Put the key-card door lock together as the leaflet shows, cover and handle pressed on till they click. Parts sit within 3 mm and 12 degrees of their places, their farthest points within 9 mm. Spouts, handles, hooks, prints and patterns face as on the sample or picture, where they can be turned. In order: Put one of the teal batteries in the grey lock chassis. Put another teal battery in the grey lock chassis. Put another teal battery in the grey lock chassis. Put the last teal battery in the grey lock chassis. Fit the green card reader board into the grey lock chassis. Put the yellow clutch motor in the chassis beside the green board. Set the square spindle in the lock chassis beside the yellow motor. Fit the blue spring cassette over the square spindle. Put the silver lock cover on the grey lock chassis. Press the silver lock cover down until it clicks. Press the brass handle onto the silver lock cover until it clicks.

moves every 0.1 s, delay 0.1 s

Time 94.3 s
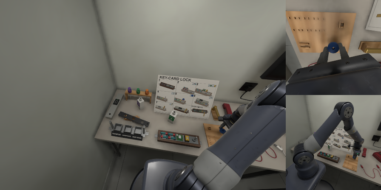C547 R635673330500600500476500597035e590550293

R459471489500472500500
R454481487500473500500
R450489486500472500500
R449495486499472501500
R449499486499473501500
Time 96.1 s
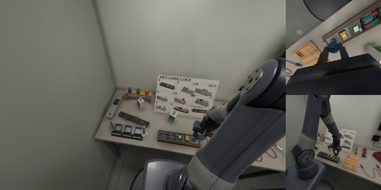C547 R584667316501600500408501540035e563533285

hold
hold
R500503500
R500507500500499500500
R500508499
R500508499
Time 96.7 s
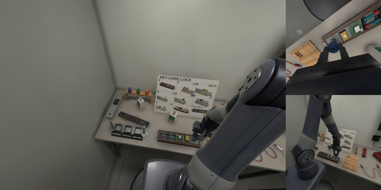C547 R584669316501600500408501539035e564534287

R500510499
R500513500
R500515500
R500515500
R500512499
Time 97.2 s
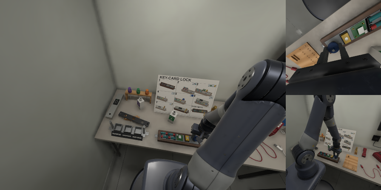C547 R584676316500600500408501539035e569538293

R500509499
hold
hold
hold
R500500499500500500510
R500500499500500500508
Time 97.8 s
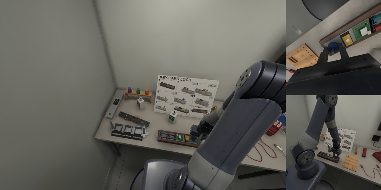C547 R584679316500600500408500539041e570540295

hold
R500500500
R500496500
R500489500
R500481500
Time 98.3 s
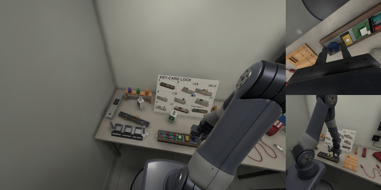C547 R584677316501600500408501539043e569539293

R500474500
R492475503
R480480510
R467486517500500501527
R457491522500499501500
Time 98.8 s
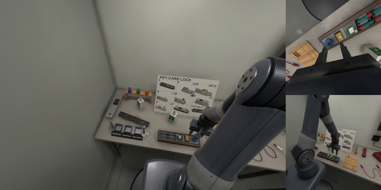C547 R576665321500600500408500539047e559532286

R451495525500498501500
R450497526501498502500
R450498525
R451499525501498502500
R450499526
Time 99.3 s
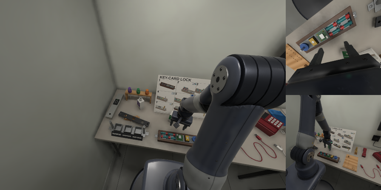C547 R549663334499600501407499536070e546533291

R450500526500498502500
R450500526500498502500
R449500526501498502500
R450500525501498502500
R449500526501498502500
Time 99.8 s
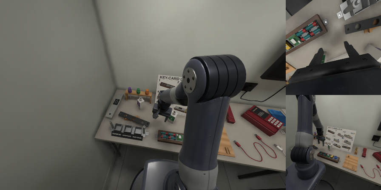C547 R519663350497600501405497532070e533537298

R450500526501498502500
R451500525500498502500
R450501525500498502500
R452501525501498502500
R451501525501498502500
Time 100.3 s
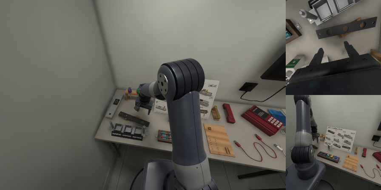C547 R494664362495600501404495529070e520545306

R451502525501498502500
R451503525501498502500
R452503524
R451505525500498502500
R451506525
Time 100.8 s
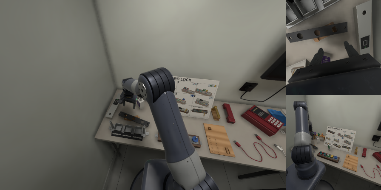C547 R467666376492600502404492526070e506560315

R452508525501498502500
R452510524501498502500
R455514523
R461519521501499501500
R470521516
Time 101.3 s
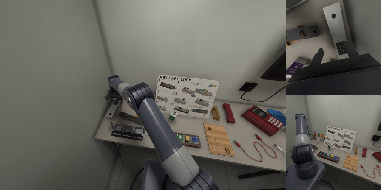C547 R442673389491600502403491523070e493585323

R484518508
R494511503
hold
hold
hold
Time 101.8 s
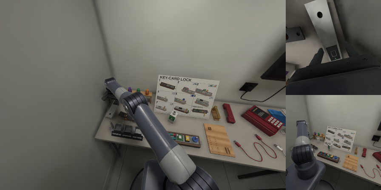C547 R438678391490600502403490523070e491595324

R501499499
hold
R504502500
R506506501
R506513501
R503518499
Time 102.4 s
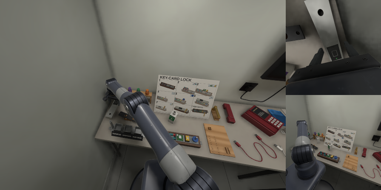C547 R439683392490600502403490523070e491596325

R501516499
R500510499500500500460
R501506499500500500460
R501502499500500500460
R501500499500500500460
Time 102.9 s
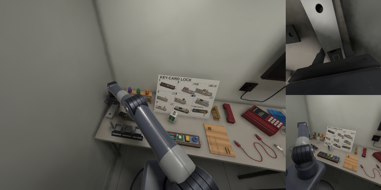C547 R439687392490600502403490523055e491600326

R501500499500500500490
R500500499501500501490
R500500499501500501490
R500500499500500500490
hold
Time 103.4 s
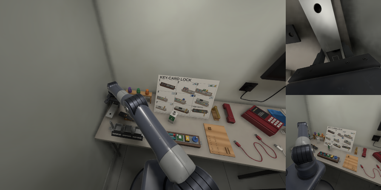C547 R439687392491600502403490523054e491600326

hold
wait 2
R500492499
R501483499
R502468498500499501500
R504458495500497500500
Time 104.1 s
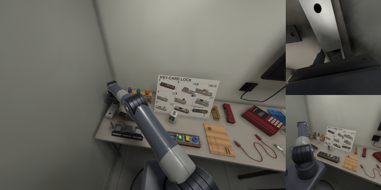C548 R440681391490599502403490523054e492595325

R508450489500492500500
R514449481500488499500
R520453474500486499500
R525458468500484499500
R529466464500483499500
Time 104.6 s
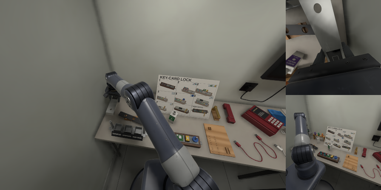C548 R446659382491600500401491504054e498567316

R532472461500482498500
R535477459500482498500
R536481459500483499500
R539485460500483499500
R540488461500483498500
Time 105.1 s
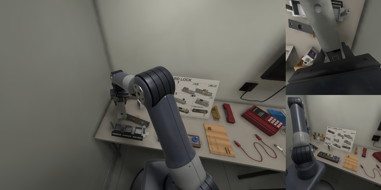C547 R464646362493600498405493471054e511544300

R542491462500483498500
R544493464500482499500
R547496466500482499500
R547497468500483498500
R550499471501483498500
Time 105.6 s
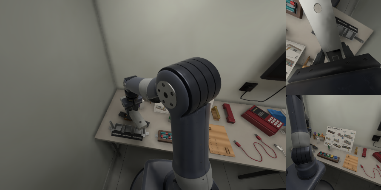C547 R490643341496600497421495439054e524532285

R550500474501483499500
R552501476501483499500
R552501479501483499500
R553503482501483499500
R554504484501483498500
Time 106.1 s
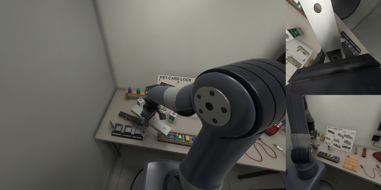C547 R515644329498600498443497418054e536527272

R554507487501483498500
R555509488501483499500
R554512490501483499500
R554517490501484499500
R550525492501486498500
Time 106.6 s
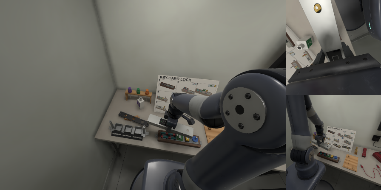C547 R543649323499600499472499404054e543526271

R543532494501489498500
R528539496500494499500
R515542498
R506534499
R502521500
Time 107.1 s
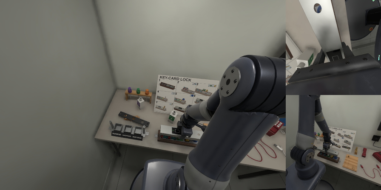C547 R559669320500600499485499401054e552533290

R500509500501500500500
R500502500
hold
hold
R501504500
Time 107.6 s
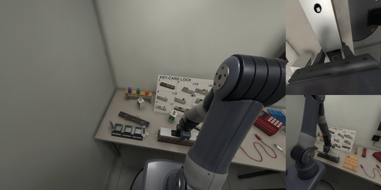C547 R559673320500600500485500401054e552535293

R502509501
R502510500
R501508500
R500509499
R500510500
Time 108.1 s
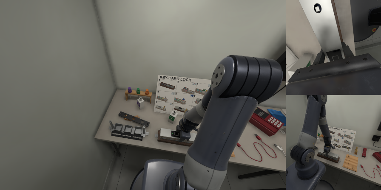C547 R560677320500600500485500401054e554538299

R500509499
R500507499
R500506499
R500506499
R500507499
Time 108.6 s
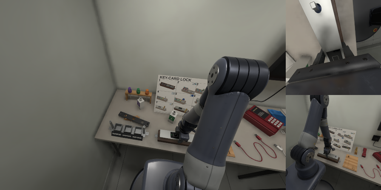C547 R560682321500600500485500401054e555541303

R500509499
R500511499
R501511499
R500499500
R500499500500500500500
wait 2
